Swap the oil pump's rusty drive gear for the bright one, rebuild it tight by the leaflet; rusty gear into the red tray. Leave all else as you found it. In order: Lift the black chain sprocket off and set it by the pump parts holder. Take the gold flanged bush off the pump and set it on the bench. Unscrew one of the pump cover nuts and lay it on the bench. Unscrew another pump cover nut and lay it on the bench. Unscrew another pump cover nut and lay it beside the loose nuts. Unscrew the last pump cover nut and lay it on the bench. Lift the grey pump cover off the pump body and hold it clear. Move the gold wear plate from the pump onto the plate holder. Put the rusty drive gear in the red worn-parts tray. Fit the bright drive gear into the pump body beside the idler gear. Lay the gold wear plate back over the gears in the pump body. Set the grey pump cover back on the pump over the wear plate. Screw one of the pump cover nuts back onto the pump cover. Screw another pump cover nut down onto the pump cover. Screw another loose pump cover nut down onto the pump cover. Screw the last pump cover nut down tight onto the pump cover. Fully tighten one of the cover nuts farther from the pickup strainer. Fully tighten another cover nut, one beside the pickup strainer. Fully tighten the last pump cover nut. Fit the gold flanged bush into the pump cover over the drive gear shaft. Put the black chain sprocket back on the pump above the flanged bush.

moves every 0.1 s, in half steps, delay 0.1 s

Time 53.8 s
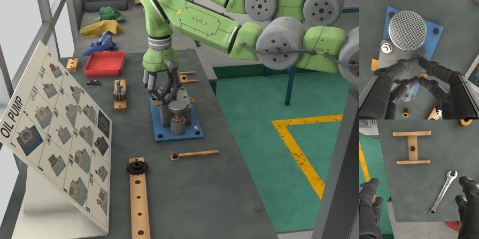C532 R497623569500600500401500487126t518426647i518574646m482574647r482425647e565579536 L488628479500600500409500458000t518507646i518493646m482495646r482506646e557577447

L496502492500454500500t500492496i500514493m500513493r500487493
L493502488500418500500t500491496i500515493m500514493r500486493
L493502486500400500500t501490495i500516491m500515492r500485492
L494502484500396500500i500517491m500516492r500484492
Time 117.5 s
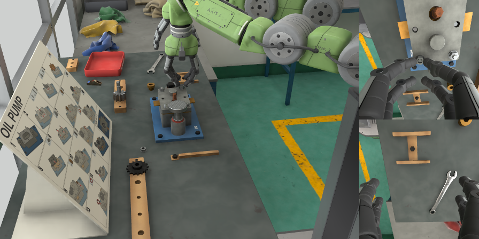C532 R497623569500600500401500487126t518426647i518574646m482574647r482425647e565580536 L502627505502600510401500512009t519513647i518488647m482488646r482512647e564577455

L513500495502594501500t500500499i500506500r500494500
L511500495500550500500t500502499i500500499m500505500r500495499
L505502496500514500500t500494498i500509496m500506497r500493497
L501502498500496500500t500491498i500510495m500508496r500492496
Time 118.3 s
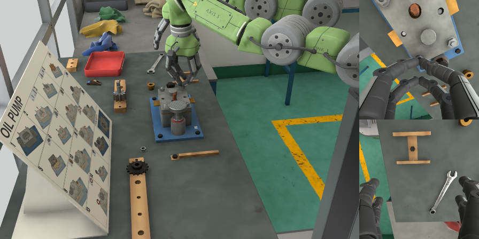C532 R497623569500600500401500487126t518426647i518574646m482574647r482425647e565580536 L502627505502600509402500519000t518506645i518492646m482494646r482505646e563578455

L486502495500380500500t500493497i500513494m500511494r500488494
L488502492502380501500t500492496i500514493m500513493r500487493
L490502490500380500500t500491496i500516493r500486493
L492502487500382500500t500490495i500517492m500515493r500485492
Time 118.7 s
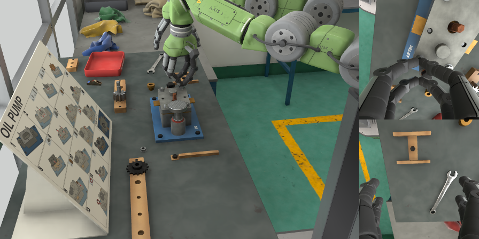C532 R497623569500600500401500487126t518426647i518574646m482574647r482425647e565580536 L499627505494600508422500437000t518506646i518493646m482494645r482505646e565575455

L494502484500382500500t500489495i500518491m500516492r500484492e503490502
L498502482500380500500t500488494i500519490m500517491r500483491e501492503
L500502486500408500500t500490495i500517491m500515492r500485492e499490504
L503500492500456500500t500496498i500509496m500507497r500493497
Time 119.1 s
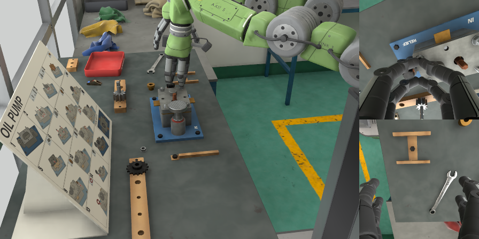C532 R497623569500600500401500487126t518426647i518574646m482574647r482425647e565580536 L497627502490600502485500401000t518506646i518493646m482494645r482505646e565573455

L506500499500516500500t500503500i500499499m500497500r500503500
L506500506500574500500t500505501i500495500m500494501r500507501
L508500510499608502500t500506501i500494501
L510500510499618502500t500506502
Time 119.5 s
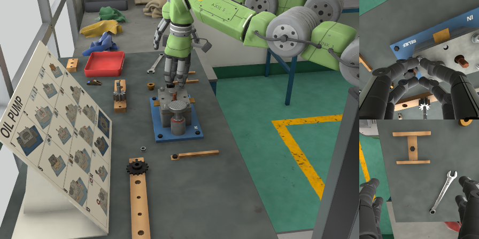C532 R497623569500600500401500487126t518426647i518574646m482574647r482425647e565580536 L498627503491600505452500412004t518510646i518490646m482490646r482510646e565574455

L513498509500618500500i500498501
L514498507500618500500
L517498504502618501500t500499500
L517498500500618500500
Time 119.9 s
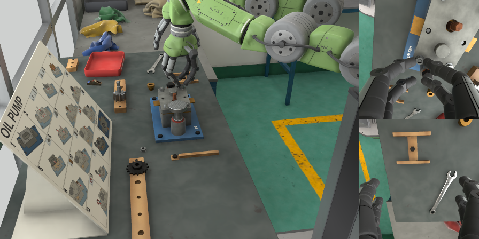C532 R497623569500600500401500487126t518426647i518574646m482574647r482425647e565580536 L501627505498600510402500480010t518514647i518487647m482488646r482512647e564577455

L517498497500618500500t500493499i500506500m500504500r500495500
L518500495500618500500t500496500
L514502493500592500500t500500499r500495500
L508502496500546500500t500502500i500500499m500504500r500495500
